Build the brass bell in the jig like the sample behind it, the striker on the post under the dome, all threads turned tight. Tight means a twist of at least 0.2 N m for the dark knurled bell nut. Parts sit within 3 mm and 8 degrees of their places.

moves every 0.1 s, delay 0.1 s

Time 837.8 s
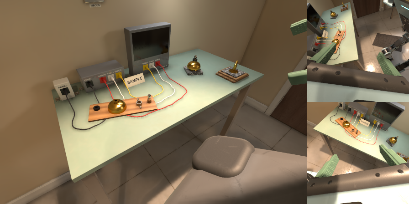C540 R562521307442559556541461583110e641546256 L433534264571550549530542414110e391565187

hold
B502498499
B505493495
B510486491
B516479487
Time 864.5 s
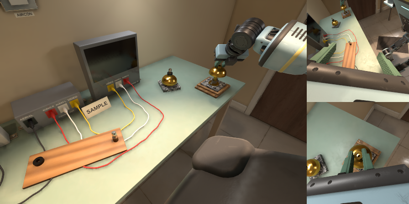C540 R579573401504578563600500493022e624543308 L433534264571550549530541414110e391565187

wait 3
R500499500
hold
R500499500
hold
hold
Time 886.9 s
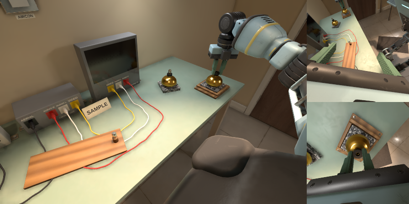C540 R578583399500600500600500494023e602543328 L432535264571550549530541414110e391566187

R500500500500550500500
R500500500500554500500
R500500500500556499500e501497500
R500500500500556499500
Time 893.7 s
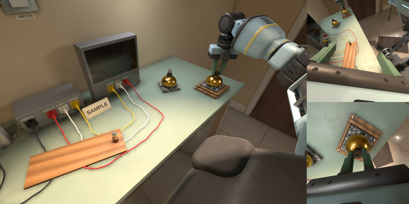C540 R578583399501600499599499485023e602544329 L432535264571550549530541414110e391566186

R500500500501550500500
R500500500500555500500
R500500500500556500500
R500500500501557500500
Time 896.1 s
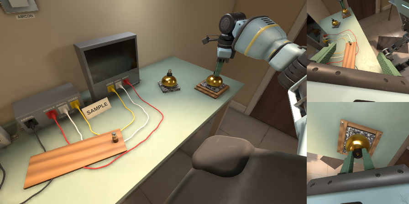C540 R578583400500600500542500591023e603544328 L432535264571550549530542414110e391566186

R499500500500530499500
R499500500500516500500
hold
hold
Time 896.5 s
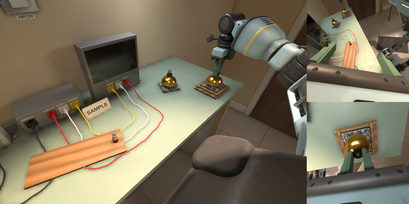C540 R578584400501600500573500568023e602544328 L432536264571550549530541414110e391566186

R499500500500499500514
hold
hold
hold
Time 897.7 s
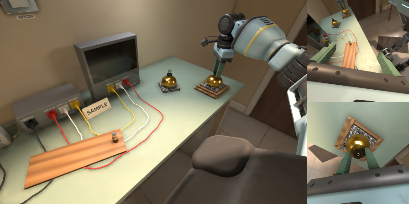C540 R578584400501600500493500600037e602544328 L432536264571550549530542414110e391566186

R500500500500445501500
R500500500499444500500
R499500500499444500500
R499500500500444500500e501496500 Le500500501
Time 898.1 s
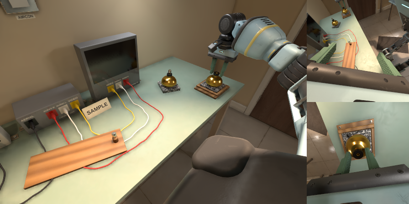C540 R578584400500600500421500561037e603545328 L432536264571550549530542414110e391566186

R500500500500444500500
R501499500500444500500
R500500500499444500500
R500500500499444500500
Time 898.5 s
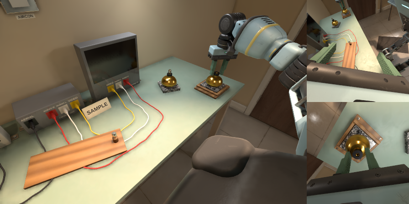C540 R578583400500600501400500492037e603544328 L432536264571550549530542414110e391566187

R500500500500444500500
R500500500500444500500
R500500500499444500500
R500500500499444500500
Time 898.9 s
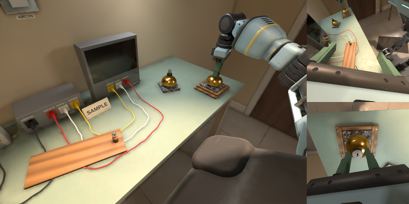C540 R578583400500600500449500414037e603544328 L432535264571550549530542414110e391566187

R500500500500444501500
R500500500500444501500
R500500500500444500500
R500500500500444500500
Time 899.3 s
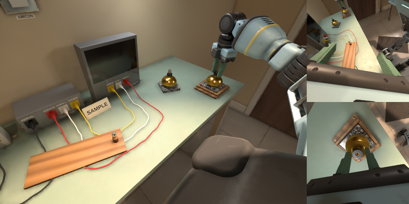C540 R578583400499600500531500405037e602544328 L432536264571550549530542414110e391566187

R500500500500444500500e501497501
R500500500500444500500
R500500500500446500500
R500501500499457500500
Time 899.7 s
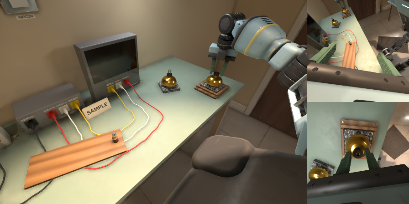C540 R578583400500600500592500460037e602544328 L432536264571550549530542414110e391566186

R500500500499470500463
R500500500500484500500
hold
hold
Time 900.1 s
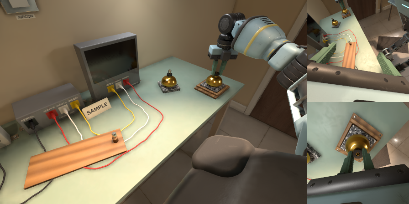C540 R578584400500600499600500498024e602544329 L432536264571550549530541414110e391566186

R500500500500502500500
R500500500500512500500
R500500500500525500500
R500500500500539500500
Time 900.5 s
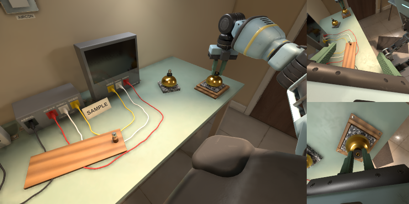C540 R578584400500600499599500485023e602544329 L432536264571550549530541414110e391566186

R500500500501550500500
R500500500501555500500
R500500500500556500500
R500500500500556500500e501498500
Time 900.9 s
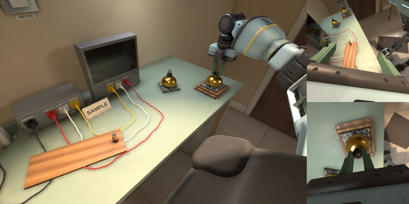C540 R578584400500600500570500428023e602544328 L432536264571550549530541414110e391566186

R500500500500556499500
R500500500500556499500
R500500499500557499500
R500500499501556500500
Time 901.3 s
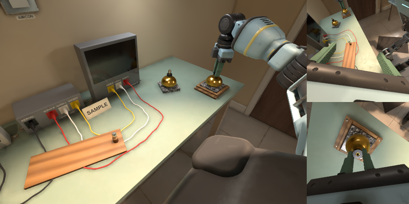C540 R578584400499600500481499402023e602544328 L432536264571550549530541414110e391566186

R500500499501555500500
R500500499500556500500
R500500499500556500500
R500500499500556500500
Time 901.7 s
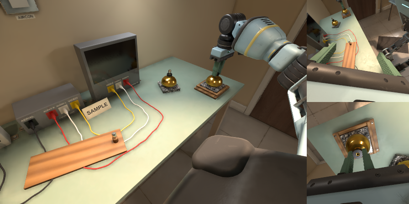C540 R578584400499600501414500449023e603545328 L432536264571550549530541414110e391566186

R500500499500556500500e501498501
R500500499500556500500
R500500499500556500500
R499500499500556500500
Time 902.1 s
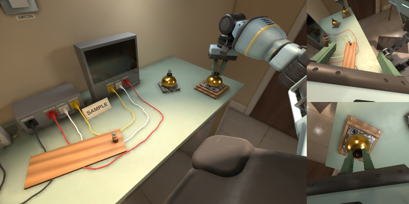C540 R578584400500600501405499530023e603544328 L432536264571550549530541414110e391566186

R499500499500556500500
R499500499500557500500
R499500499500556500500
R499500499500555500500e500498501
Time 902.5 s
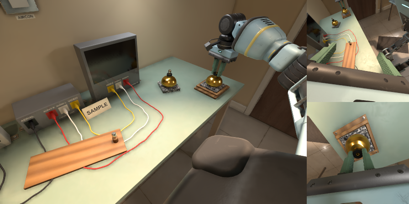C540 R578584400500600501451499587023e603545328 L432536264571550549530541414110e391566186

R499500499500556500500
R499500499500556500500
R499500500500553500500
R499500500500542500500
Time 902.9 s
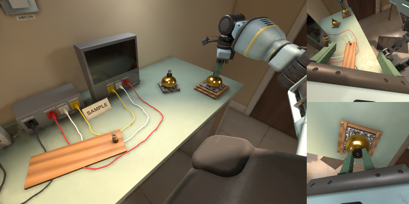C540 R578584400500600501542499591023e603545328 L432536264571550549530541414110e391566186

R499500500500530499500
R499500500500516499500
hold
hold
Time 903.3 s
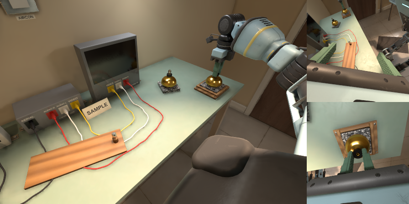C540 R578584400501600500573500569023e602545328 L432536264571550549530541414110e391566186

R499500500500499500514
hold
R500500500500500500500
hold
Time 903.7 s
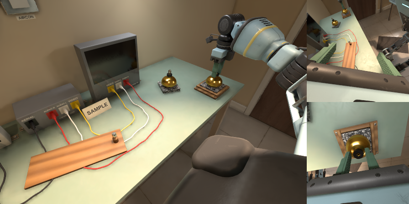C540 R578584400500600500572500569037e602545329 L432536264571550549530541414110e391566186

R500500500500498500500
R500500500500488500500
R500500500500475500500
R500500500500461500500
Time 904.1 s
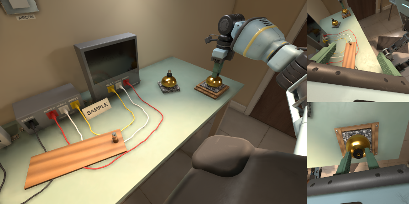C540 R578584400500600500563500578037e602545328 L432536264571550549530541414110e391566186

R500500500500449500500
R500500500500444500500
R500500500499443500500
R500500500499444500500
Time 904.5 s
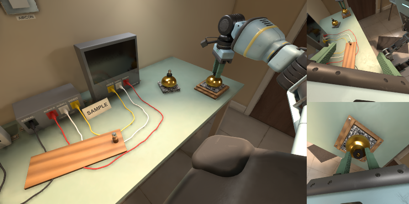C540 R578584400501600501502499600037e602545328 L432536264571550549530542414110e391566186

R500500500500443500500
R500500500500443501500
R500500500499444500500
R500500500499443500500
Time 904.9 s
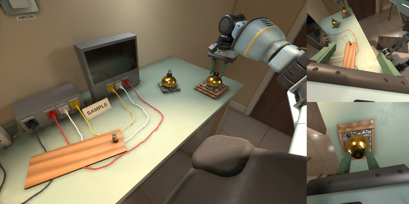C540 R578584400500600501419499558037e603545328 L432536264571550549530542414110e391566186

R500500500500444500500
R500500500500443500500e502496500
R500500500499443500500
R500500500499444500500
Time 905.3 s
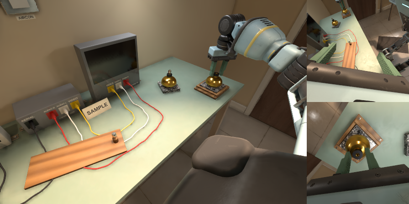C540 R578584400500600501403500477037e603545328 L432536264571550549530542414110e391566186

R500501500500443500500
R500500500500443501500
R500499500499443500500
R500500500499444500500
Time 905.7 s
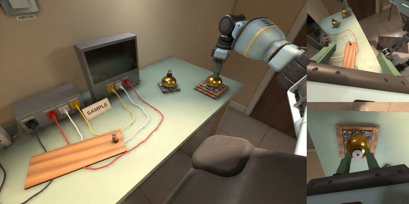C540 R578584400499600500454500411037e602545328 L432536264571550549530542414110e391566186

R500500500500444500500
R500500500500443500500
R500500500500445500500
R500500500500457500500
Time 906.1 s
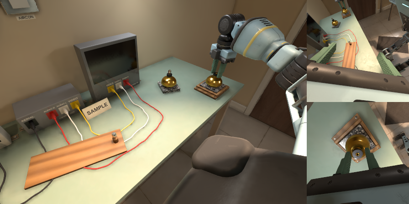C540 R578584400500600499537500407037e602545329 L432536264571550549530542414110e391566186

R500500500500470500463
R500500500500484500500
hold
hold
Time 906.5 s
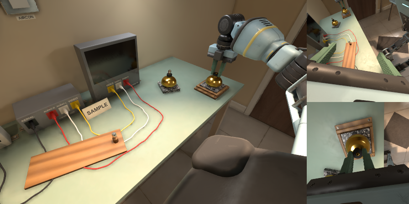C540 R578584400500600500569500428024e602545329 L432536264571550549530542414110e391566186

R500500500500503500500
R500500500500513500500
R500500500500526500500
R500500500500541500500e502497499
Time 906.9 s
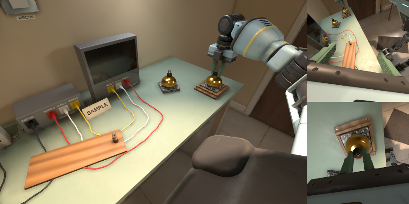C540 R578584400500600500559500419023e602545329 L432536264571550549530541414110e391566186

R500500500500552500500
R500500500500557500500
R500500500501558500500
R500500499501559500500
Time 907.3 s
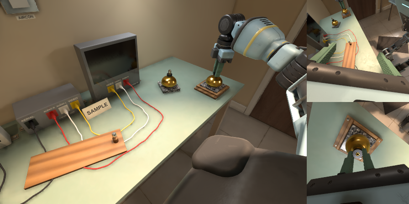C540 R578584400499600500485499401023e602545329 L432536264571550549530541414110e391566186

R500500499500558500500
R500500499500557500500
R500500499500558499500
R500500499500558500500
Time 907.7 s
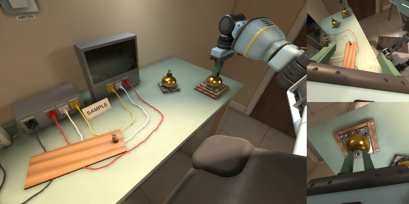C540 R578584400499600501414500449023e602545328 L432536264571550549530541414110e391566186

R500500499500558500500
R500500498500558500500
R499500498500557500500e502498499
R499501499500557500500
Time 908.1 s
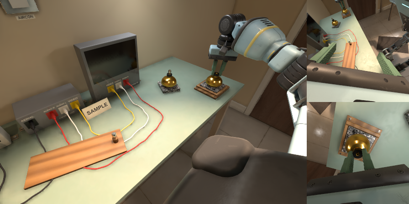C540 R578584400500600501406499534023e603545328 L432536264571550549530541414110e391566186

R499501499500555500500
R499500499500546500500
R499500499499532500500
R499500499500517500500
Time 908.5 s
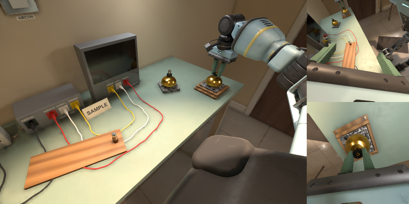C540 R578584400500600501452499588024e602545328 L432536264571550549530541414110e391566186

R499500500500506500500
hold
hold
R500500500500505500500
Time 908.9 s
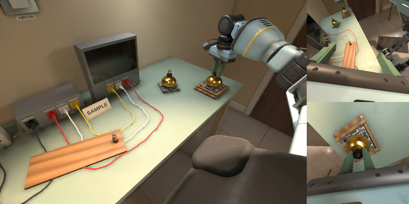C540 R578584400500600501461500592024e602546328 L432536264571550549530541414110e391566186

R500500500500508500500
R500500500500509500500
R500500500500508500500
R500500500500505500500
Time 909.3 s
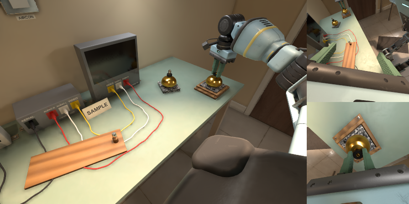C540 R578584400500600500470500595025e602546328 L432536264571550549530541414110e391566186

hold
hold
R500500500500504500500
R500500500500508500500
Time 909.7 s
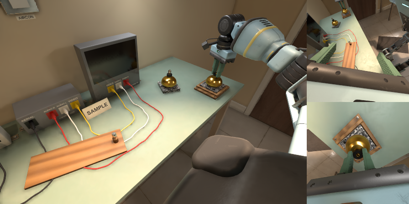C540 R578584400500600500473500596025e602546328 L432536264571550549530541414110e391566186

R500500500500509500500
R500500500500508500500
hold
R501500500500502500500
